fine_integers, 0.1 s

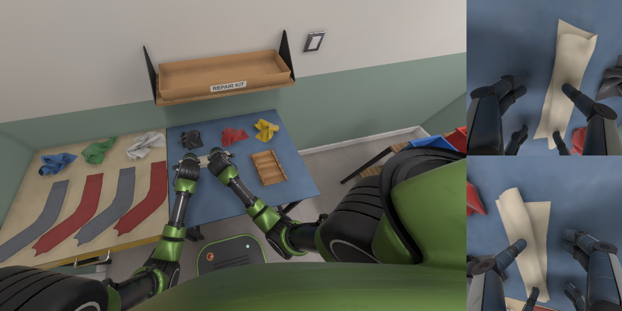R 545 -38 811, 24 0 -97, -97 2 -24, 55, tips 0 -37 145, 12 35 147, -12 35 146. L 542 86 812, 24 0 -97, 97 0 24, 55, tips 0 37 145, 12 -35 146, -12 -35 147. Base. Camera 100 -16 1604, 51 -12 -85, -23 -97 0
54516,-3850,81137,-20676,21129,-2516,5487,0,-3684,14548,1151,3517,14671,-1151,3509,14648,54197,8606,81181,20910,20999,2576,5502,0,3690,14541,1152,-3508,14644,-1151,-3537,14677,0,0,0

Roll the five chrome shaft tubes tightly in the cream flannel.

53673,-3826,81072,-20688,21134,-2506,5469,0,-3662,14548,1152,3539,14669,-1152,3528,14646,53550,8584,81214,20912,21002,2569,5531,0,3617,14509,1152,-3528,14642,-1152,-3594,14672,9,-3,-1
